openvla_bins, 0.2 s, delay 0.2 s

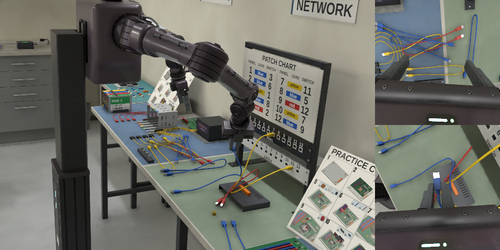R 174 81 1663, -6 67 74, 100 3 5, 13. L -14 -94 2024, 20 91 37, 25 31 -92, 110. Base. Camera 805, 4 -95 -31

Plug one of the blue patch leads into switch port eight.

131 130 130 127 156 138 0 128 128 128 128 128 128 255 128 128 128
